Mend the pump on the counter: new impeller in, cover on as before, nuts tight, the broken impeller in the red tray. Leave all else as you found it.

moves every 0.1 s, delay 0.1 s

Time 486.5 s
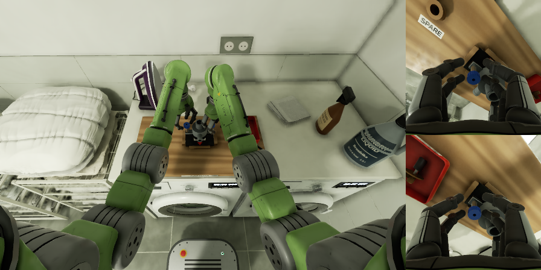C554 R515654376500600500423500436033t518475647i518524646m482525646r482475647e535609303 L480653381500600500577500564033t518525647i518475647m482475647r482525647e464607307 E500554

R502499501500475500500t500503499i500496499m500496499r500505499 L498499495501475500500t500497499i500505499m500505499r500495499
R504499504500453500500t500501500i500499500m500499500r500502500 L496500492500454500500t500498500i500502500m500502500r500498500
R504499506500444500500 L496499491500444500500t500497499i500504499m500504499r500496499
R503499507500442500500m500500501 L497499490500441500500t500500501i500499500m500499500r500500501
R501499508501441500500 L500500490500441500500
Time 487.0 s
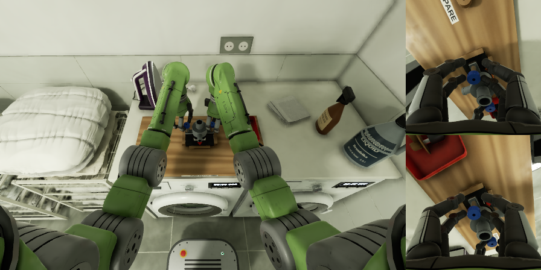C554 R516654378500600500470500405030t518477646i518523646m482523646r482478646e535606304 L479653379500600500530500595028t518523646i518478646m482478646r482523646e463605304 E500554

R499499508501441500500 L502500490499441500500r500501500
R497499507501441500500 L504499491499441500500
R496499505501445500500 L504499492500445500500
R497499502500466500500 L503499494500466500500
R499499500500488500500 L501499497500488500500
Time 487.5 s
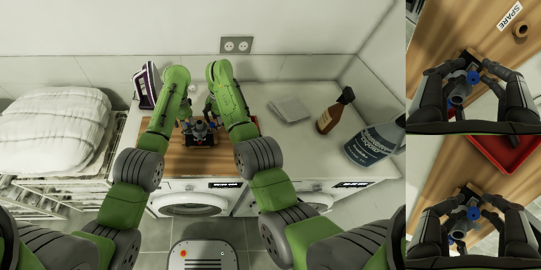C554 R515654382500600500570500429030t518477647i518523646m482523647r482478646e534599307 L480653375500600500430500571029t518523647i518477646m482477646r482523646e463601300 E500554

R500499499
hold
Rt500503500i500498500m500497500r500502500 Lt500496499i500502500m500502500r500498500
Rt500505500i500496500m500495500r500505500 L501499498t500495499i500504500m500504500r500495500
R500499499500504500500t500505500i500496500 L501499499500504500500
R502499496500524500500t500501500i500499500m500498500r500501500 L499499502500524500500t500499500i500501500m500501500r500499500
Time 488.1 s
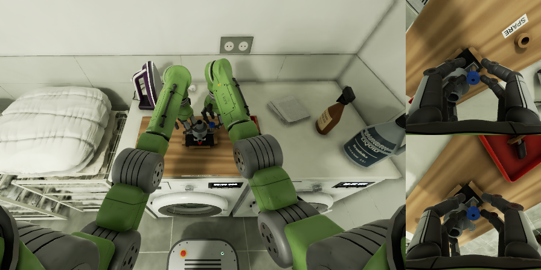C554 R514654382500600500577500437026t518479647i518522646m482521647r482479647e534598308 L480653374500600500423500564025t518520646i518479646m482479646r482522646e463600299 E500554

R505499493500546500500t500502499i500496499m500493498r500505498 L497500505500546500500t500498499i500503499m500504499r500495498
R505500491500557500500t500505497i500491496m500488495r500510496 L497499506500557500500t500494498i500508497m500509497r500490496
R503500490500559500500t500507497i500489496m500485494r500513495 L498499507500559500500t500492497i500511496m500512496r500487495
R501499490500559500500 L499499507500559500500t500494498r500487496
R498499490500559500500 L501499507501559500500r500488496
